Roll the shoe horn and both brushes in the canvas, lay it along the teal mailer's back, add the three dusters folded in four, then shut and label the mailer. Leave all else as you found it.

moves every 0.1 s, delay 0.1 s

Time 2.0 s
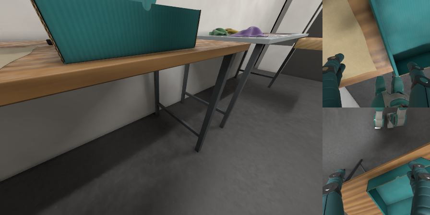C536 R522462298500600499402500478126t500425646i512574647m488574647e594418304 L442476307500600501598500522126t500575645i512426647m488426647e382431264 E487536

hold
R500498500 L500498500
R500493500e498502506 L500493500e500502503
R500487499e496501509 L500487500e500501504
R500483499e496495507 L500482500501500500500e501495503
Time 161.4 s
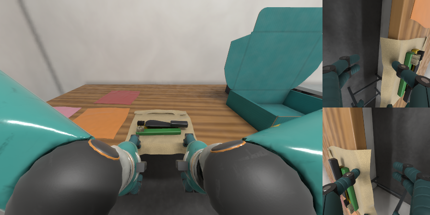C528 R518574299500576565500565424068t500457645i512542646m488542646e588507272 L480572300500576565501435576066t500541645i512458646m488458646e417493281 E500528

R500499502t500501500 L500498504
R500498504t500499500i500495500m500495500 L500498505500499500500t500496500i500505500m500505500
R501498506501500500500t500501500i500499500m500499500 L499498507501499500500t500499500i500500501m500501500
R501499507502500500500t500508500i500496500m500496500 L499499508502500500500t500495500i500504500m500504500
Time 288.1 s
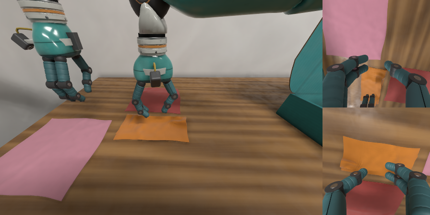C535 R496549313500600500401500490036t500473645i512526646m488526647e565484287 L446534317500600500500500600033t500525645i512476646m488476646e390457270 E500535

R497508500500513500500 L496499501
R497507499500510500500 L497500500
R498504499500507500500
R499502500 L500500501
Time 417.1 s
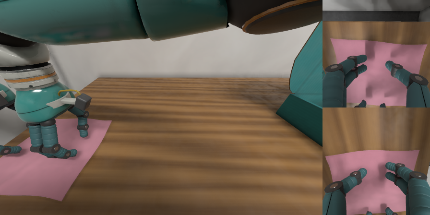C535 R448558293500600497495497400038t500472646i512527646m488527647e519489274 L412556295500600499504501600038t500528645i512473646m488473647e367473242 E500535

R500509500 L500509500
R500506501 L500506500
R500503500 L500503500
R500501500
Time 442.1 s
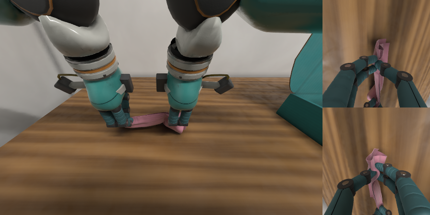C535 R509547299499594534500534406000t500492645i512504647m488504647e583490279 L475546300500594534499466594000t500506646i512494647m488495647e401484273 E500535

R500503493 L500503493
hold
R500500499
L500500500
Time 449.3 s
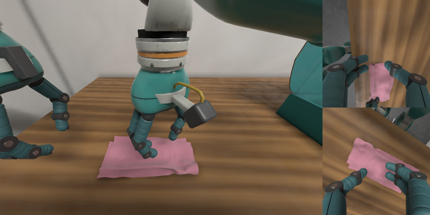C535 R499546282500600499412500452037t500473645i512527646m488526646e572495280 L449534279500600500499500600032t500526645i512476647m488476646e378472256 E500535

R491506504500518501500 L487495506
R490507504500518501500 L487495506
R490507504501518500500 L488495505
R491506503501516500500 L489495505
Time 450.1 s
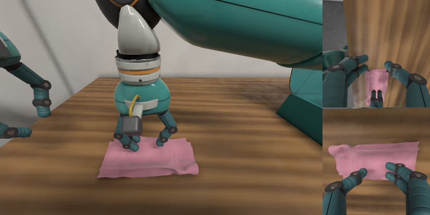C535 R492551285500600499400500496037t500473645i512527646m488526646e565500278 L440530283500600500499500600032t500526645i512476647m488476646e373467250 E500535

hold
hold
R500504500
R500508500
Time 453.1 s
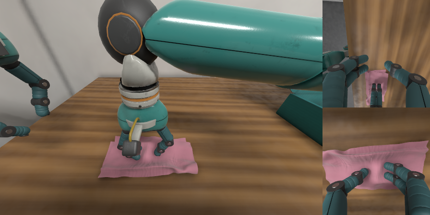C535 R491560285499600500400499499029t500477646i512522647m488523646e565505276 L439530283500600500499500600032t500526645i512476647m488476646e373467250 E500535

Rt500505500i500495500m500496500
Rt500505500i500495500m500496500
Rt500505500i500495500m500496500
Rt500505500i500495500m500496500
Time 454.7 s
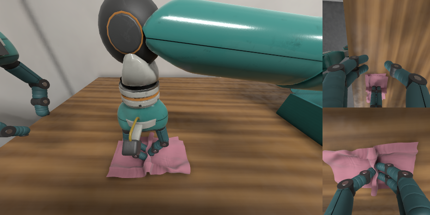C535 R491559285499600500400499499000t500490646i512508647m488507648e565505276 L439530283500600500499500600032t500526645i512476647m488476646e373467250 E500535

Rt500510496i500492497m500492496
Rt500519490i500485493m500486492
Rt500526485i500479489m500480488
Rm500480489
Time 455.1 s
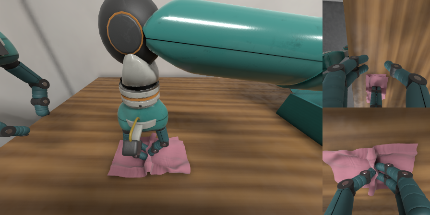C535 R491560285499600500400499499000t500492645i512506647m488505647e565505276 L439530283500600500499500600032t500526645i512476647m488476646e373467250 E500535

Ri500481490m500481490
R500502500
hold
hold
R500501500
hold
hold
hold
R500502500
hold
hold
R500501500
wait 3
R500497500
R500492500
R500485500
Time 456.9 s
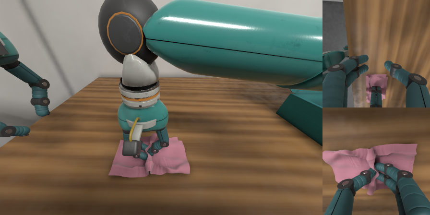C535 R491559285499600500400499499000t500492645i512506646m488505647e565504277 L439530283500600500499500600032t500526645i512476647m488476646e373467250 E500535

R500480499
R500476499
R500474500e499480509
R500473501e500473511
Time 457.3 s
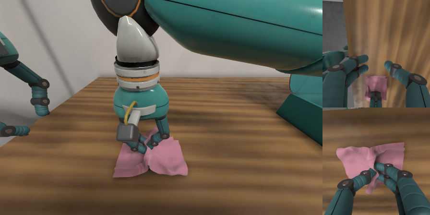C535 R491549284499600500400499499000t500492645i512506646m488505647e565498279 L439530283500600500499500600032t500526645i512476647m488476646e373467250 E500535

R501472502e500475510
R501472504501500500500e501471510
R501472505e501471509
R502472507501500500500e501475506
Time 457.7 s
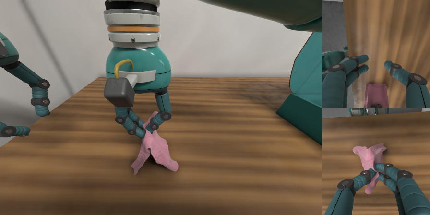C535 R491537286499600502400499499000t500492645i512506646m488505647e565486284 L439530283500600500499500600032t500526645i512476647m488476646e373467250 E500535

R502474507501499499500e501476505
R502474508503500500500e502471505
R502475509504500500500e503474504
R503476510504500500500
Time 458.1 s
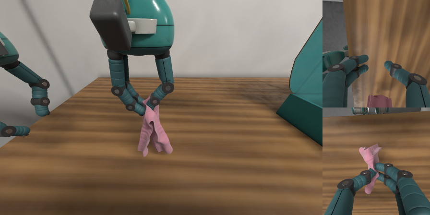C535 R494527293499600505400499500000t500492645i512506646m488505647e568476288 L441532287500600500500500600032t500526645i512476647m488476646e374469254 E500535

R503476512504500500500
R503478512504500500500
R502482511504500500500e502480501
R502486509503500500500e502479500
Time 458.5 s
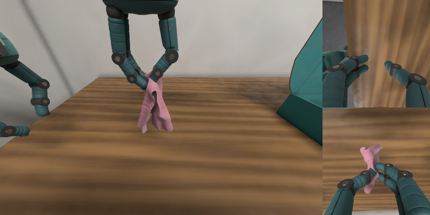C535 R493515295499599511400499499000t500492645i512506646m488505647e567467286 L439530283500600500499500600032t500526645i512476647m488476646e373467250 E500535

R501490506e502484500
R501495503501500500500
hold
hold
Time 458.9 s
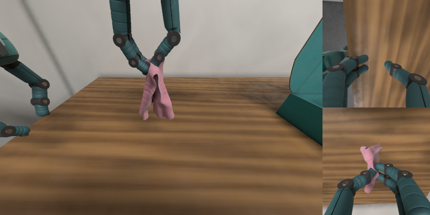C535 R494512297499599514400499499000t500492645i512506646m488505647e568463286 L439530283500600500499500600032t500526645i512476647m488476646e373467250 E500535

hold
hold
hold
hold
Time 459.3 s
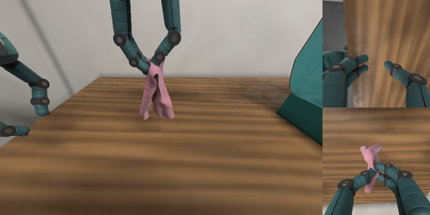C535 R494511297499599514400499499000t500492645i512506646m488505647e568462286 L439530283500600500499500600032t500526645i512476647m488476646e373467250 E500535

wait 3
B500499500
B500497500
B500495500
B500493500
B500490500
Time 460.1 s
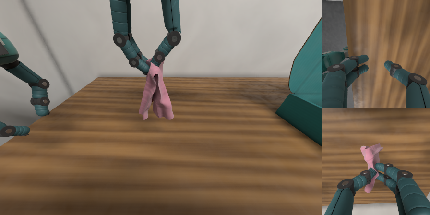C535 R495512297499599514400499499000t500492645i512506646m488505647e569463286 L440530283500600500499500600032t500526645i512476647m488476646e374467250 E500535

B500488500
B500486500
B500484500
B500482501
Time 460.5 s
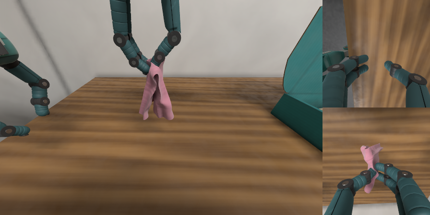C535 R499512301499599514400499500000t500492645i512506646m488505647e573463290 L444531288500600500500500600032t500526645i512476647m488476646e378468254 E500535

B500480501
B500477500
B500475500
B500474500
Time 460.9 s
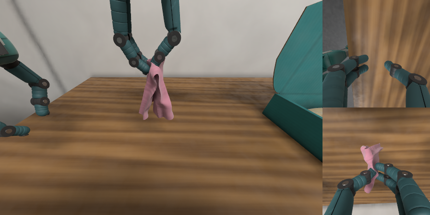C535 R497509300499599514400500500000t500492645i512506646m488505647e572460288 L442528286500600500500500600032t500526645i512476647m488476646e377465253 E500535

B500473501
B500471501
B500469500
B500468500
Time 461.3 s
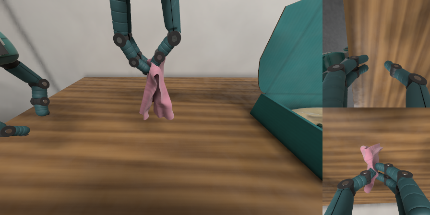C535 R499514299499599514400500499000t500492645i512506646m488505647e575465288 L444532286500600500499500600032t500526645i512476647m488476646e380469253 E500535

B500466501
B500465501
B500464500
B500464500
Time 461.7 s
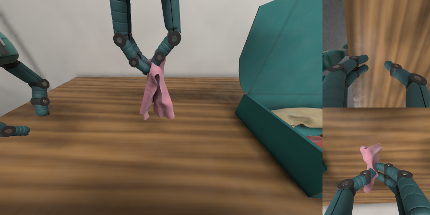C535 R498511301499599514400499500000t500492645i512506646m488505647e574462290 L443530288500600500500500600032t500526645i512476647m488476646e379467255 E500535

B500463501
B500462501
B501461501
B501461500
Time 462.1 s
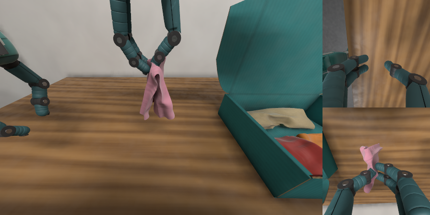C534 R504515303499599514400499499000t500492645i512506646m488505647e580466293 L449534289500600500499500600032t500526645i512476647m488476646e385471256 E500535

B500461500
B500460501
B500460501
B500461501
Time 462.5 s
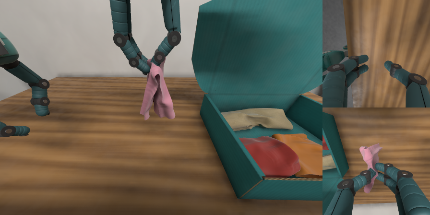C535 R497512296499599514400499499000t500492645i512506646m488505647e570463285 L442530282500600500499500600032t500526645i512476647m488476646e376467248 E500535

B500461500
B500461500
B500462501
B500463501
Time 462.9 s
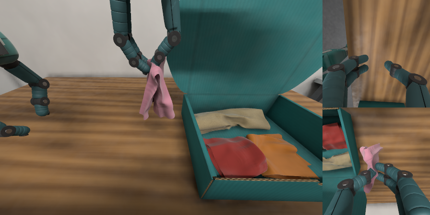C535 R500513300499599514400499500000t500492645i512506646m488505647e575464288 L445531286500600500500500600032t500526645i512476647m488476646e380469253 E500535

B500463501
B500464500
B500465500
B500467500
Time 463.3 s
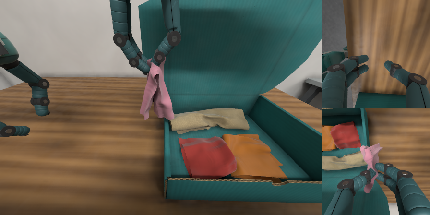C535 R499511302499599514400499500000t500492645i512506646m488505647e575462290 L444530289500600500500500600032t500526645i512476647m488476646e379467256 E500535

B500468501
B500469501
B500471501
B500472500
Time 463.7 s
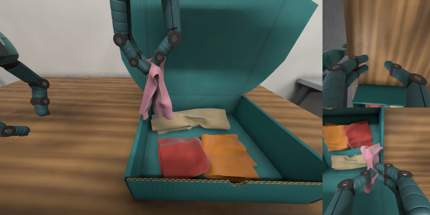C535 R500511300499599514400499500000t500492645i512506646m488505647e575462288 L445530286500600500500500600032t500526645i512476647m488476646e380467254 E500535

B500474500
B500476500
B500478501
B500480500
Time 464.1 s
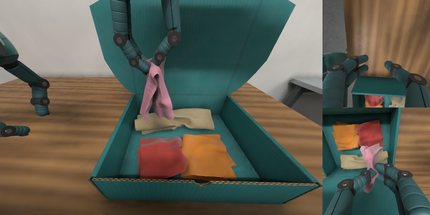C535 R498511300499599514400499500000t500492645i512506646m488505647e572462289 L443530287500600500500500600032t500526645i512476647m488476646e377467254 E500535

B500481500
B500483500
B500486501
B500488500
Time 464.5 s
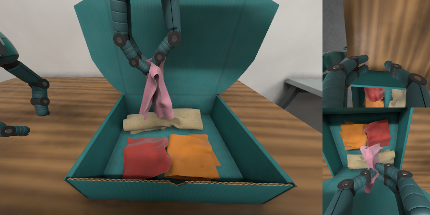C535 R497513299499599514400499500000t500492645i512506646m488505647e571464287 L442531286500600500500500600032t500526645i512476647m488476646e376468253 E500535

B500490500
B500493500
B500495500
hold
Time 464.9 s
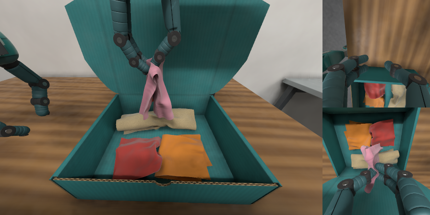C535 R496512301499599514400499500000t500492645i512506646m488505647e570463289 L441531288500600500500500600032t500526645i512476647m488476646e374468255 E500535

hold
hold
hold
hold
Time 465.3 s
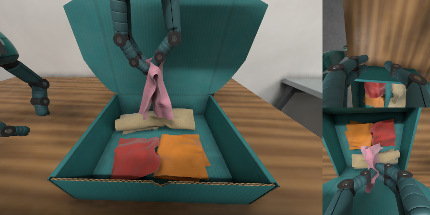C535 R496512301499599514400499500000t500492645i512506646m488505647e570463289 L441531288500600500500500600032t500526645i512476647m488476646e374468255 E500535

hold
hold
hold
hold
hold
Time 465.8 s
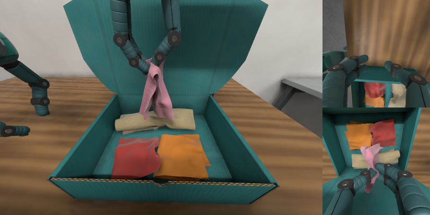C535 R496512301499599514400499500000t500492645i512506646m488505647e570463289 L441531288500600500500500600032t500526645i512476647m488476646e374468255 E500535

R498501498500500501500
R495501496499500502500
R492502494498500503500
R490504493498500504500
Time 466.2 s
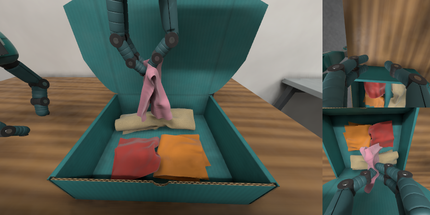C535 R494513299497599512400497500000t500492645i512506646m488505647e569464289 L441531288500600500500500600032t500526645i512476647m488476646e374468255 E500535

R489506491497500505500
R488507490497500506500
R488508490497500506500
R489509490497500506500
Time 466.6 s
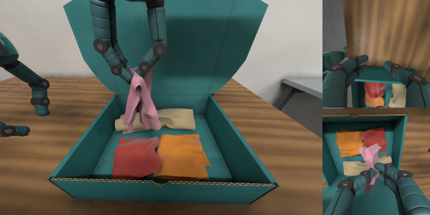C535 R488516295488599508401488500000t500492645i512506646m488505647e568469289 L441531288500600500500500600032t500526645i512476647m488476646e374468255 E500535

R490509491497500506500
R490510492497500506500
R490512491498500506500
R490513490498500506500
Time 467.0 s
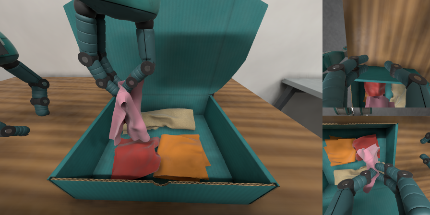C535 R484520291480598504402479501000t500492645i512506646m488505647e569474289 L441531288500600500500500600032t500526645i512476647m488476646e374468255 E500535

R491515491498500506500
R493516493498499506500
R496517494498499506500
R500516495499500505500
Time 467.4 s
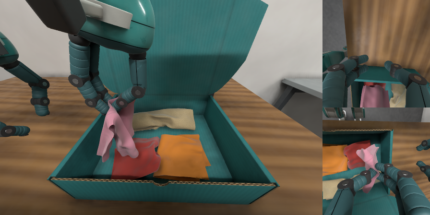C535 R480527287471596501404471501000t500492645i512506646m488505647e571482288 L441531288500600500500500600032t500526645i512476647m488476646e374468255 E500535

R504517497499500504500
R507517498
R509516499500500502500
R511514499
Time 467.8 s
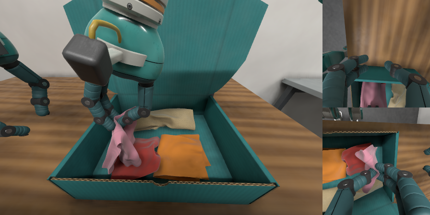C535 R483534286466594500406466501000t500492645i512506646m488505647e576488285 L441531288500600500500500600032t500526645i512476647m488476646e374468255 E500535

R513513499
R514511499
R514509500
R513507500
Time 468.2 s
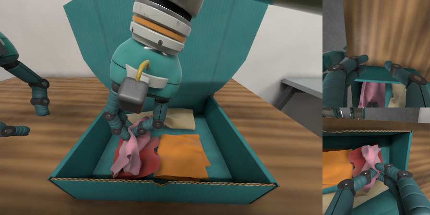C535 R489539286466594500406466501000t500492645i512506646m488505647e582490283 L441531288500600500500500600032t500526645i512476647m488476646e374468255 E500535

R510505500
R507503500
R504501500
hold
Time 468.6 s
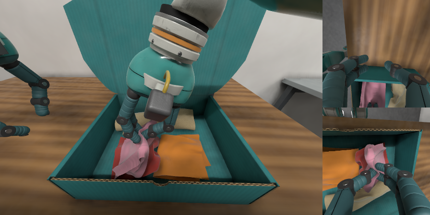C535 R492541286466594500406466501000t500492645i512506646m488505647e586491281 L441531288500600500500500600032t500526645i512476647m488476646e374468255 E500535

R500500500
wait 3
R503502500
R507504501
R511507501
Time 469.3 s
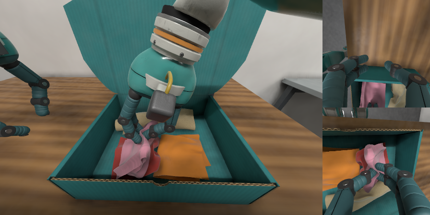C535 R493542286466594500406466501000t500492645i512506646m488505647e587491281 L441531288500600500500500600032t500526645i512476647m488476646e374468255 E500535

R514509501500500499500
R514509501
R515510502500500499500
R515510502500500497500
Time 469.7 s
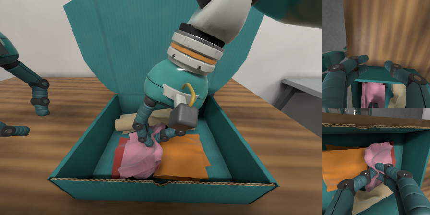C535 R499545286467594500406467502000t500492645i512506646m488505647e593493278 L441531288500600500500500600032t500526645i512476647m488476646e374468255 E500535

R514510501500500496500
R513510501500500495500
R513510501500500495500
R511508502500500496500
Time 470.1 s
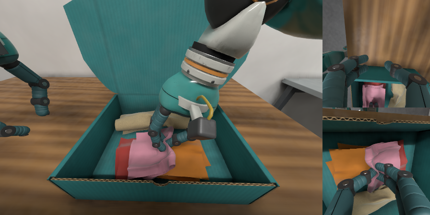C535 R505550287473596500404473501000t500492645i512506646m488505647e595493277 L441531288500600500500500600032t500526645i512476647m488476646e374468255 E500535

R508506501
R504503500500500499500
hold
R500500500
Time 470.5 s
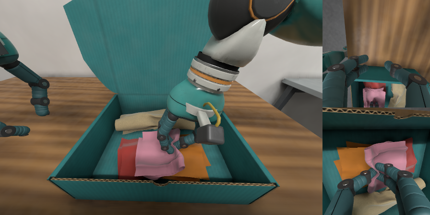C535 R508552287476597500403476501000t500492645i512506646m488505647e596493276 L441531288500600500500500600032t500526645i512476647m488476646e374468255 E500535

hold
Rt500523487
R501500500500500499500t500514492i500490494m500490494
R502500500500500498500t500496498i500506499m500507498
R503501500500500497500t500484500i500517500m500518500
R504501500500500496500t500481501i500519501m500520500
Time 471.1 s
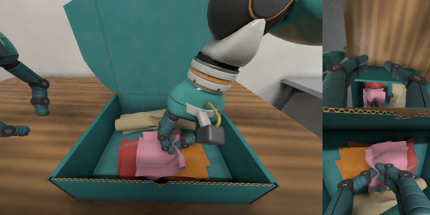C535 R509552287478597500403478501000t500491644i512508646m488508646e595492277 L441531288500600500500500600032t500526645i512476647m488476646e374468255 E500535

R505501500501500496500t500483502i500516501
R505501500501501496500t500493500i500507500m500507500
R504501500500501497500t500498500i500502500
R502500500500500498500
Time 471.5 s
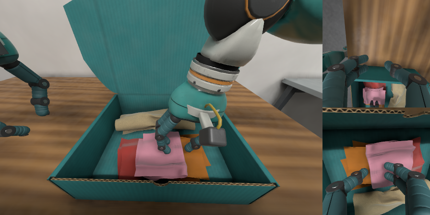C535 R511553287483599501401483502034t500474645i512525646m488525646e594491278 L441531288500600500500500600032t500526645i512476647m488476646e374468255 E500535

hold
hold
hold
R504500499499500499500
R508498499499500497500
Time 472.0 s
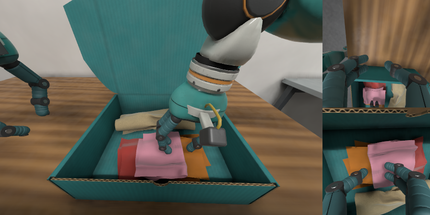C535 R512553287485599501401485502034t500474645i512525647m488525646e594491278 L441531288500600500500500600032t500526645i512476647m488476646e374468255 E500535

R509494500500500496500
R508491500500499495500
R505485499500499495500
R503481499499500496500
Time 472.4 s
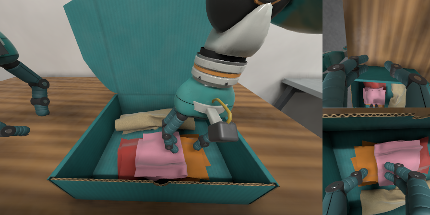C535 R516550287491600500400491501034t500474645i512525647m488525646e594487279 L441531288500600500500500600032t500526645i512476647m488476646e374468255 E500535

R503480500
R504480500500500498500
R505481500e502484503
R505482500
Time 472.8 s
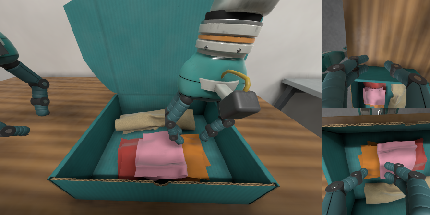C535 R517540286495600500400495501034t500474645i512525647m488525646e594481281 L441531288500600500500500600032t500526645i512476647m488476646e374468255 E500535

R505482500
R505482500
R504485500
R503490500
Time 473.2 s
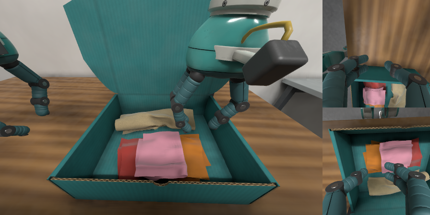C535 R519533286495600500400495501034t500474645i512525647m488525646e596477281 L441531288500600500500500600032t500526645i512476647m488476646e374468255 E500535

R502495500
hold
hold
hold
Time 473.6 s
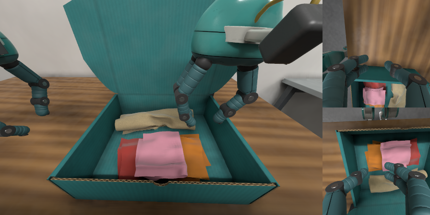C535 R520531286495600500400495501034t500474645i512525647m488525646e597475280 L441531288500600500500500600032t500526645i512476647m488476646e374468255 E500535

E501491
E501467
E500436
E500410
E500400
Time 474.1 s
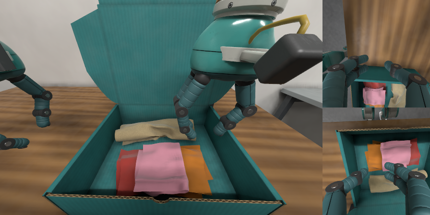C531 R519533285495600500400495501034t500474645i512525647m488525646e595478279 L440533286500600500500500600032t500526645i512476647m488476646e373470253 E500525

E500412
E500442
hold
hold
